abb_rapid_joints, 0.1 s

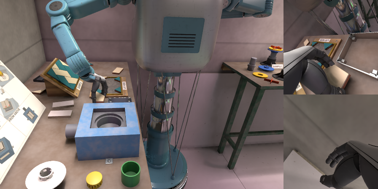R joints 43 82 -61 138 -143 63 -113, 369 -310 212, 0 0 -100, 100 -1 0, 32, tips 15 23 124, 24 70 125, 7 70 126. L joints -21 72 -121 100 -95 -83 132, -159 364 55, -1 1 -100, -88 48 1, 63, tips 16 -5 124, 24 -80 125, 6 -87 125. Torso joints 439. Base. Camera -956 294 490, 87 -14 -47, -14 -99 5
T_ROB_R: MoveAbsJ [42.5,82.4,-60.5,138.5,-143.3,63.1,-112.8], vmax, fine, tool0;
T_ROB_R: g_MoveTo 31.5;
T_ROB_R: Set_thumb [14.8,23.3,124.4];
T_ROB_R: Set_index [23.7,69.5,125.1];
T_ROB_R: Set_middle [6.7,70.1,125.5];
T_ROB_L: MoveAbsJ [-20.9,71.9,-120.5,100.0,-95.0,-83.2,131.7], vmax, fine, tool0;
T_ROB_L: g_MoveTo 63.2;
T_ROB_L: Set_thumb [15.5,-5.3,124.2];
T_ROB_L: Set_index [24.1,-79.7,124.9];
T_ROB_L: Set_middle [6.3,-87.2,124.9];
Set_torso [439.3];
Set_base [0.0,0.0,0.0];

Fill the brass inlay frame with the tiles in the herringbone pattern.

T_ROB_R: MoveAbsJ [42.5,82.4,-60.5,138.5,-143.3,63.0,-112.8], vmax, fine, tool0;
T_ROB_R: Set_thumb [14.9,23.3,124.4];
T_ROB_R: Set_index [23.7,69.6,125.1];
T_ROB_R: Set_middle [6.7,70.0,125.5];
T_ROB_L: MoveAbsJ [-15.6,78.6,-119.8,109.1,-98.6,-73.5,124.4], vmax, fine, tool0;
T_ROB_L: g_MoveTo 48.2;
T_ROB_L: Set_thumb [16.1,-18.3,123.8];
T_ROB_L: Set_index [23.2,-73.4,124.4];
T_ROB_L: Set_middle [6.1,-80.9,124.2];
Set_base [0.0,-0.1,0.0];
